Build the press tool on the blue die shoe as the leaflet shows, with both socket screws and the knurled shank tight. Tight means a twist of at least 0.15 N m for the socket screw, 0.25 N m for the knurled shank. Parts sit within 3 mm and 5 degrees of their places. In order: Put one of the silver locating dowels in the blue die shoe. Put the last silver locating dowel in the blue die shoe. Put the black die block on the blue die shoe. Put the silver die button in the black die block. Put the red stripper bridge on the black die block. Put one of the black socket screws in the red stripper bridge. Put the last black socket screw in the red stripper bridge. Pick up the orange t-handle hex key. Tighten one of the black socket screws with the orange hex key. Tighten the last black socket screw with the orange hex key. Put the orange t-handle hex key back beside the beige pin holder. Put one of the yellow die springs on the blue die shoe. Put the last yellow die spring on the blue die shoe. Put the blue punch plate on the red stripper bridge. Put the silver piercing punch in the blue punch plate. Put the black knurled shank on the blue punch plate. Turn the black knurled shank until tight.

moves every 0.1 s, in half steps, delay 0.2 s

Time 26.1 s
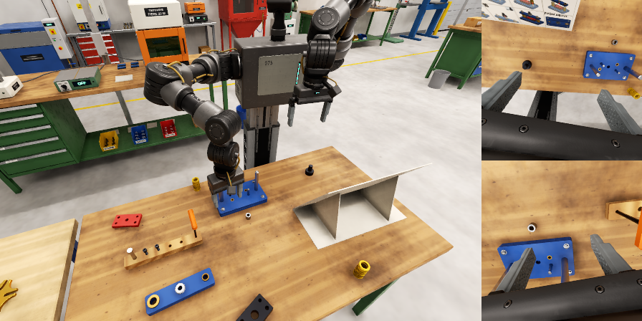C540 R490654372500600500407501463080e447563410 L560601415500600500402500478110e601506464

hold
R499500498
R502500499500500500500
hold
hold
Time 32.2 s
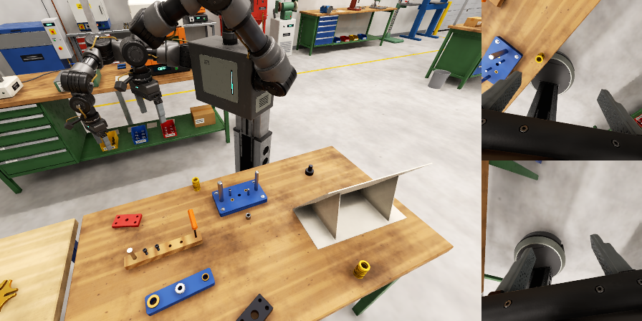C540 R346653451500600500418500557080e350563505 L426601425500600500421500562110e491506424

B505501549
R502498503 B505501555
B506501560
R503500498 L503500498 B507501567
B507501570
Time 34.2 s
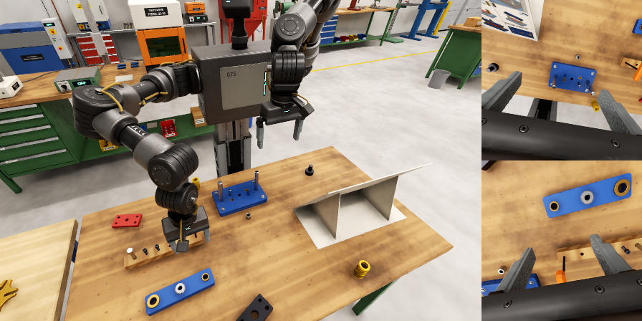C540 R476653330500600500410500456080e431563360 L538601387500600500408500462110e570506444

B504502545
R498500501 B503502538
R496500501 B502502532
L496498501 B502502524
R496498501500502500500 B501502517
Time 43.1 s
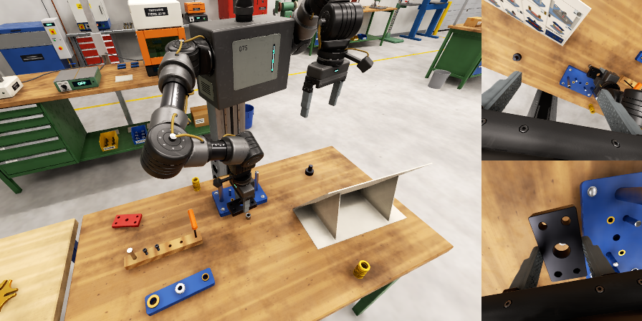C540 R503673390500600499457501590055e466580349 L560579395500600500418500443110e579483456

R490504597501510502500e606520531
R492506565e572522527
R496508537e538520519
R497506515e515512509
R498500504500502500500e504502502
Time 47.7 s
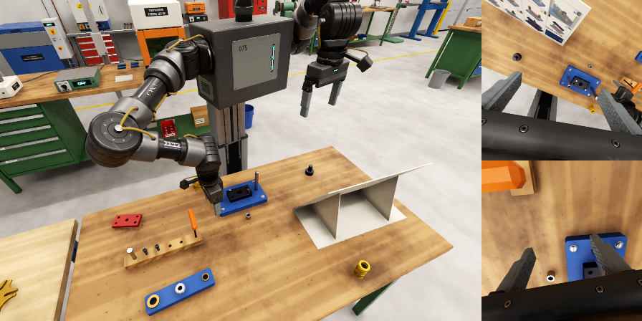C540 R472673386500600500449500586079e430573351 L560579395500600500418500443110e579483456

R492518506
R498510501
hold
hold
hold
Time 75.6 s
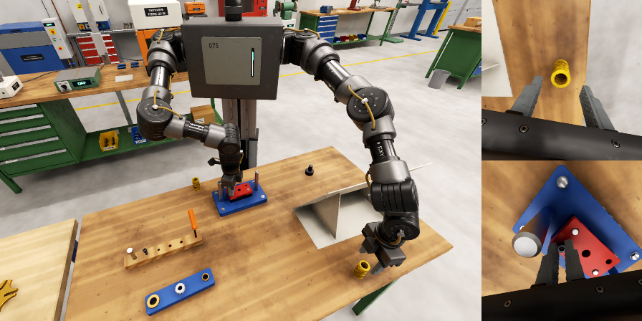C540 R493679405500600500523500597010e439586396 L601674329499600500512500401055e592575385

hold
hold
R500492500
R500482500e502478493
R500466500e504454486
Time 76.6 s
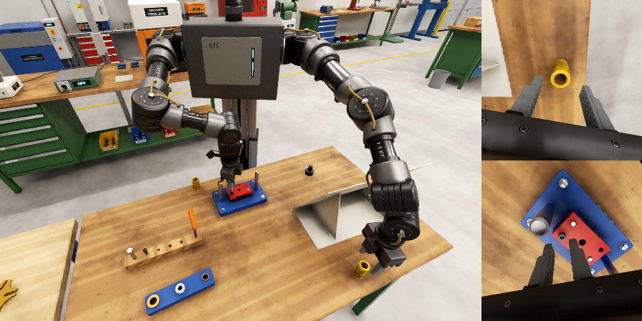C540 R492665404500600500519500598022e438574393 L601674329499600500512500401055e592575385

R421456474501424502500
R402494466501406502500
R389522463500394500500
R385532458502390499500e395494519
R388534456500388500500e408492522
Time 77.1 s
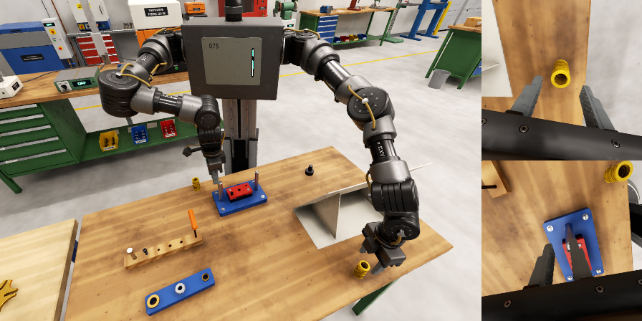C540 R472656397500600500454500589022e417563393 L601674329499600500512500401055e592575385

R395534448500388500500e419494523
R404534443500388500500e433496522
R410534434500388500500e452492517
R415534425497388500500e470490511
R423534416497388500500
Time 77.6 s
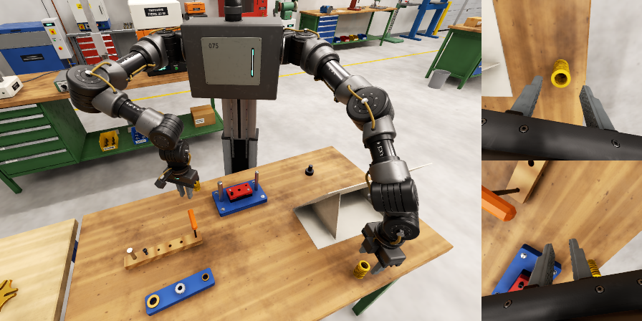C540 R447665384500600501401500514022e398561398 L601674329499600500512500401055e592575385

R430532408499388498500
R435534401500388500500
R439534400498390501500
R442532401497394500500e538536490
R448534408497402500500e538558496
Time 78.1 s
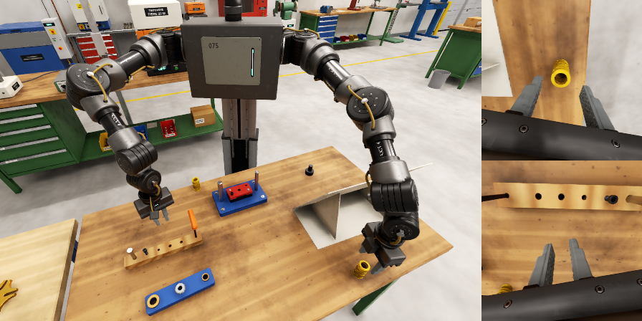C540 R429674360500600501432501427022e402562397 L601674329499600500512500401055e592575385

R457538429500422500500e548570496
R470538452500444500500e547564498
R487532477498470501500e533550500
R498526494
hold
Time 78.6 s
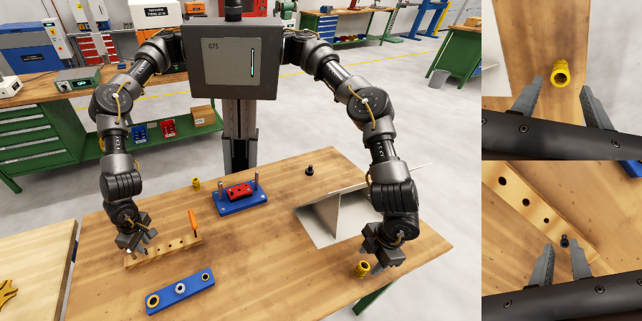C540 R420682344500600501485501401022e412576396 L601674329499600500512500401055e592575385

hold
R500500500
hold
hold
R501500502500500500478
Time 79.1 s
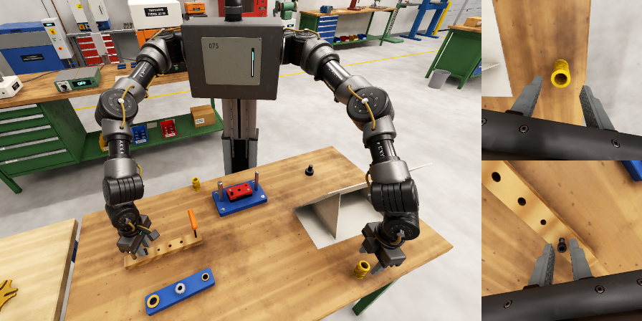C540 R420684344500600500485500401022e413578396 L601674329499600500512500401055e592575385

hold
R498500501
hold
hold
hold
R500498500
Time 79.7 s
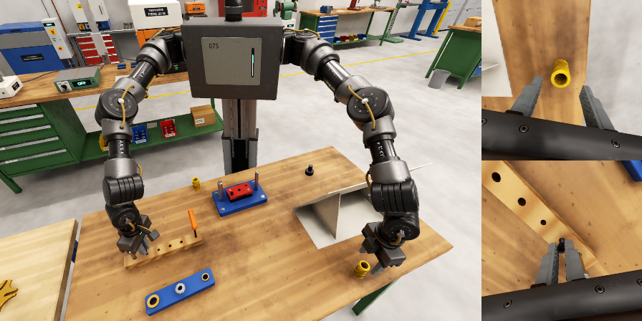C540 R420684344500600500485500401010e413578396 L601674329499600500512500401055e592575385

R500484500
R500468500e480480503
R499462506500498500500
R498466517502494499500
R499474547502484499500
R498480575500474500500
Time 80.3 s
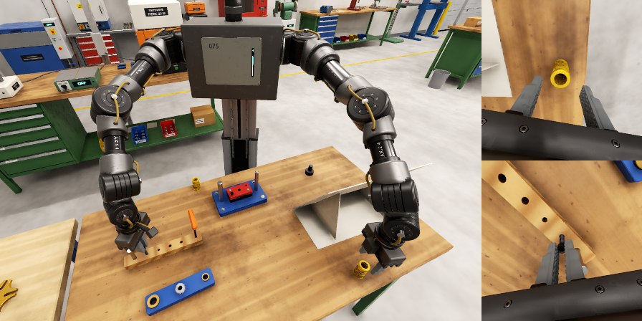C540 R420678345500600500486500401010e407573396 L601674329499600500512500401055e592575385

R507486606500464500500
R520488625502456499500
R544490626502452499500e443490527
R566490619502450499500e470500516
R586490608502450499500
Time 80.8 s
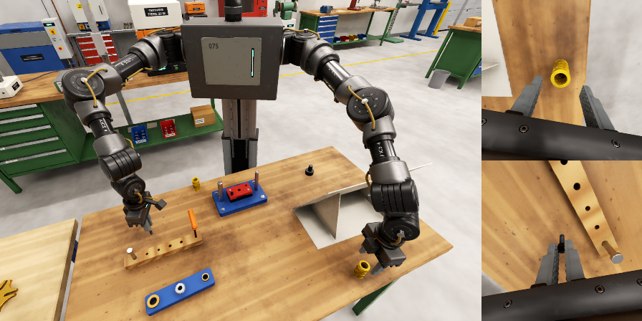C540 R422674368500600499514499401010e388565403 L601674329499600500512500401055e592575385

R597490600503450500500
R603492595503452500500
R605492591501452502500
R606490589500454500500
R608490588500454500500
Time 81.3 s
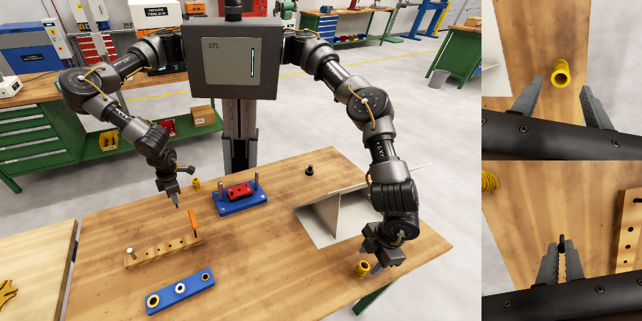C540 R444671393500600500554500416010e397566399 L601674329499600500512500401055e592575385

R610490584502452499500
R610490578500452500500
R616488569500452500500
R623490559500450500500e650502493
R628490536501450502500e648494503
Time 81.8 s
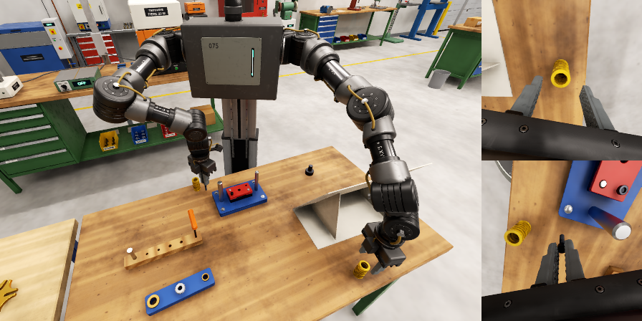C540 R471669414500600500583500445010e427569392 L601674329499600500512500401055e592575385

R630492512500452500500e631490511
R617494494502458499500
R597498484500466497500
R564504485499478498500
R534508491499488498500
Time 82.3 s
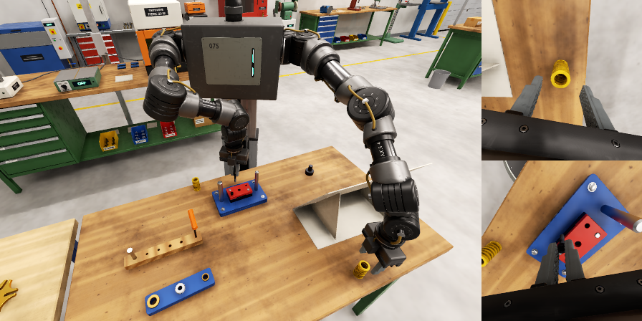C540 R502667420500600500598500482010e457568395 L601674329499600500512500401055e592575385

R512508499
R503504500
hold
hold
R500508500
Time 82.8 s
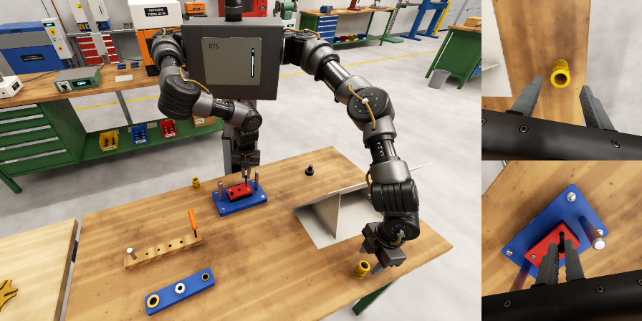C540 R508668418500600500599500490010e461568396 L601674329499600500512500401055e592575385

R500516503
R500522503
R498522501e497534505
R500530500e489546506
R499538498e493546508
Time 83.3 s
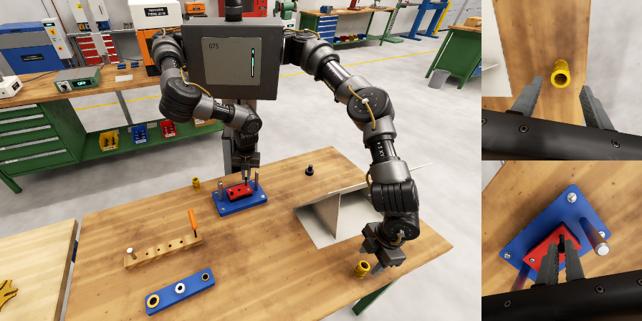C540 R508672419500600500599500490010e460572397 L601674329499600500512500401055e592575385

R498536501e499536508
R500526500e502520506
R501514502e502508503
Re501504502
hold
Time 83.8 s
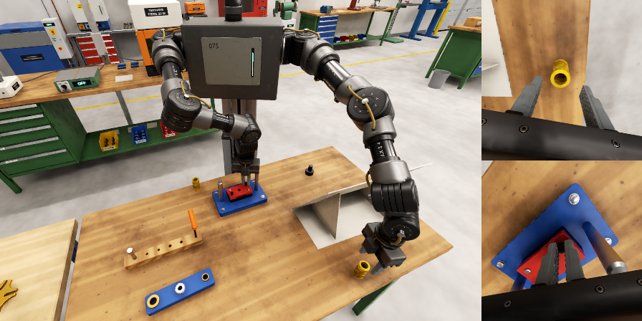C540 R508679418500600500599500489010e460580398 L601674329499600500512500401055e592575385

hold
R500504500500528500500
R500504500500558500500
R500504500500588500500
R500504500500608500500
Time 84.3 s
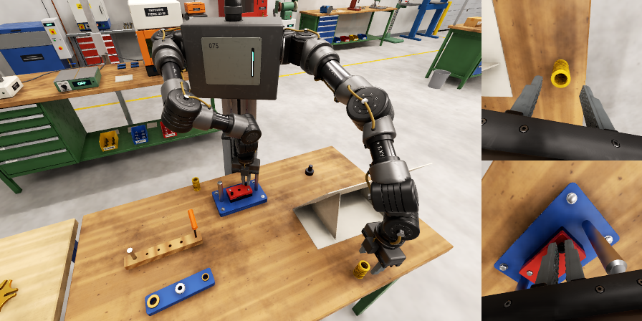C540 R508679418500600500596500472010e459581398 L601674329499600500512500401055e592575385

R500504500500620500500
R500504500500622500500
R498504501500622500500e495514504
R498504501500622500500e498504501
R498504501500622500500e502496499
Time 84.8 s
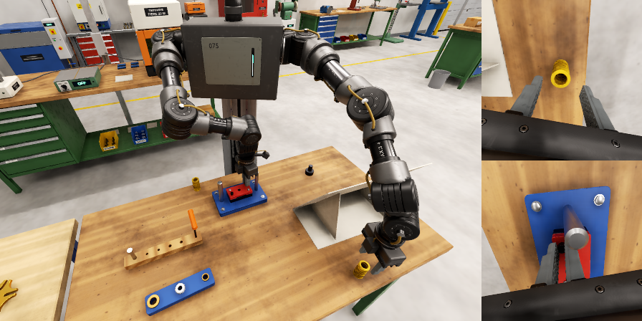C540 R508679418500600500529500404010e456588400 L601674329499600500512500401055e592575385

R498504501500622500500e498504501
R498504501500622500500e500502500
R500504503500622500500e498506501
R500504503500622500500e500500500
R500504503500622500500
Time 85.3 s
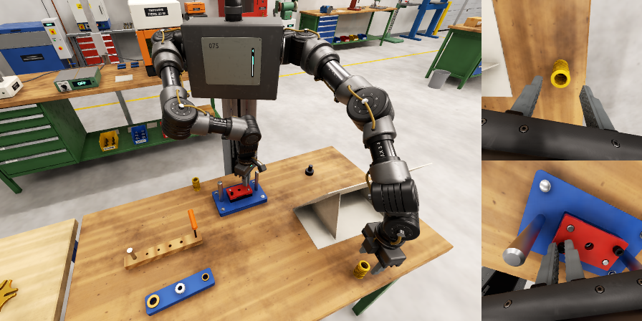C540 R508679418500600500432500427010e456587400 L601674329499600500512500401055e592575385

R500504503500622500500e498504501
R500504503502622499500e496506501
R500504503502622499500e502496499
R501504504500622500500
R501504504500624500500e503500500
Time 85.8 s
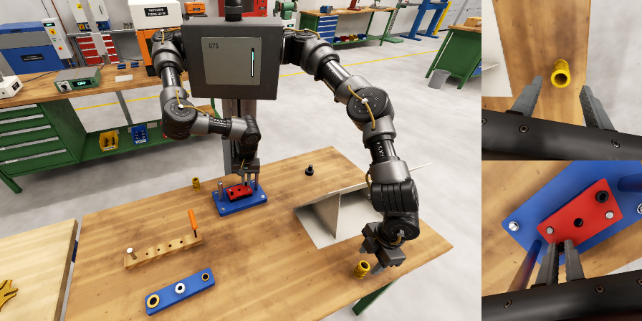C540 R508679418500600500402500522010e456588400 L601674329499600500512500401055e592575385

R501504504502622499500e498504501
R502504503502622499500e502496499
R502504503502620499500e498506501
R502504503502606499500e500500500
R502504503502582499500e502496499
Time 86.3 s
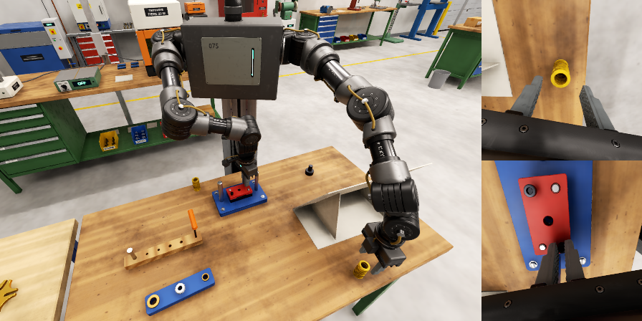C540 R508679418500600500470500595010e456588400 L601674329499600500512500401055e592575385

R502504503500548500500
R501504502499520498500
hold
hold
R501504502502500499515
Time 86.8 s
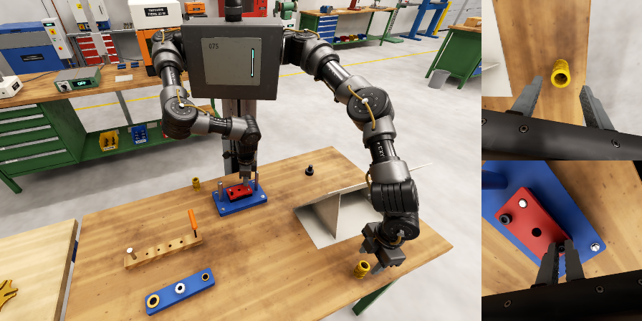C540 R508679418500600499508501600010e456587399 L601674329499600500512500401055e592575385

R501504502502500499513
hold
hold
R500498500
R500486500
R498474497500498500500
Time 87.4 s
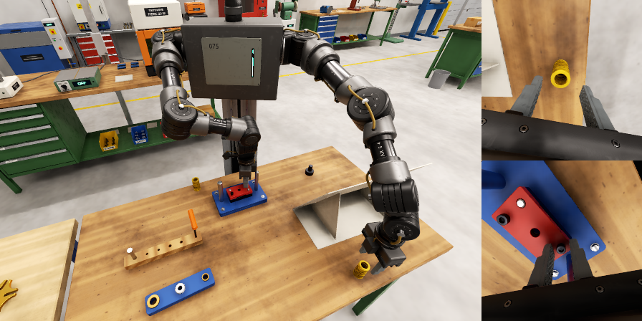C540 R508680418500600500508500600023e456587400 L601674329499600500512500401055e592575385

R489462486500484500500
R475452471500464500500
R456438448500440500500e456420471
R439426429500420500500e442400469
R430422418500408500500e431392473
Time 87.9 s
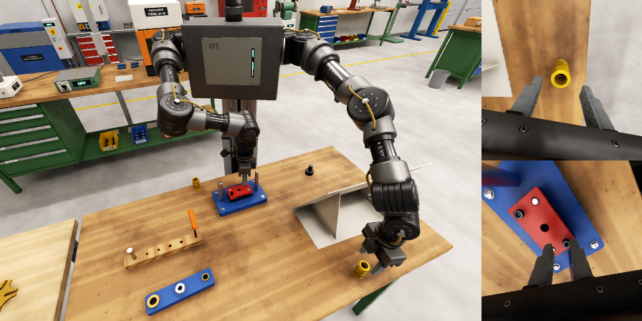C540 R505671415501600500492500600023e451577395 L601674329499600500512500401055e592575385

R425424411500402500500e422400482
R422434408500400500500
R420442405500398500500
R416458400500396500500
R413470396500396500500
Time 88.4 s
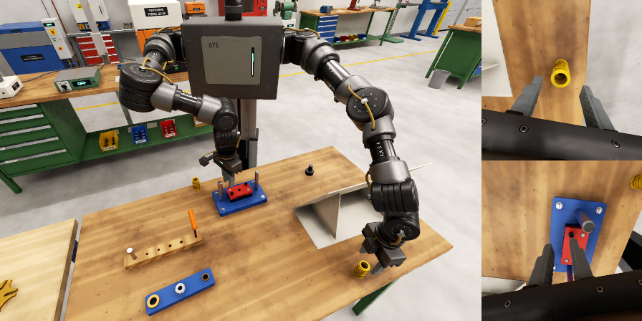C540 R487654393500600500422500563023e432554391 L601674329499600500512500401055e592575385

R413488396500398500500
R415500399500402500500
R427510415497418500500
R445514434497438500500
R469518461498462501500
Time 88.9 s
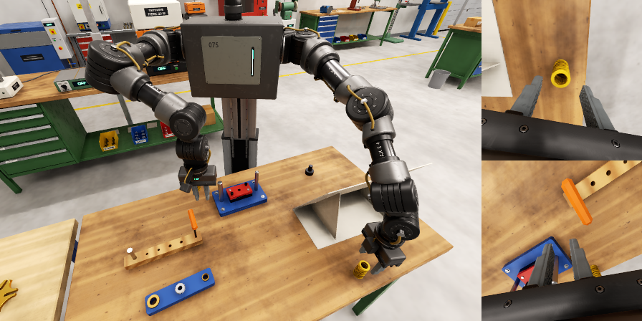C540 R466649368500600501402500482023e421546392 L601674329499600500512500401055e592575385

R486520483500482500500
R498514497
R500506500
hold
hold
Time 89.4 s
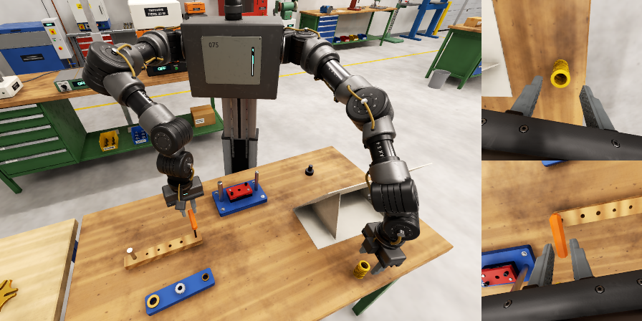C540 R461653360500600501409500459023e421548392 L601674329499600500512500401055e592575385

hold
R501500502500500500517
hold
R498500501
hold
hold
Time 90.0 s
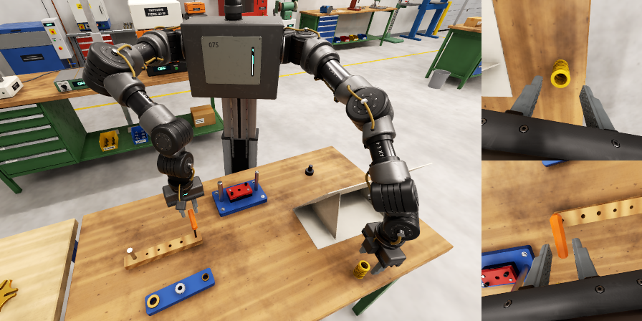C540 R461653360500600500409500459040e421548392 L601674329499600500512500401055e592575385

hold
R500510500500502500500
R500528500498506501500
R500548503500506500500
R498564501500504500500
R500572500500504500500
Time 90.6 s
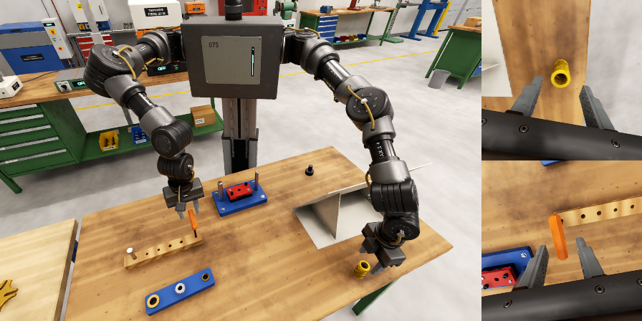C540 R461657360500600500408500461040e422552392 L601674329499600500512500401055e592575385

R500574500e505570503
R500562500e502566503
R498544501e502544503
R500524500
hold
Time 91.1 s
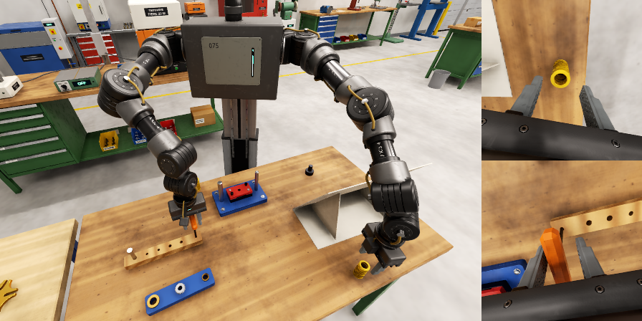C540 R461673361500600501407500464040e424566392 L601674329499600500512500401055e592575385

hold
hold
hold
R500500500500500500460
hold
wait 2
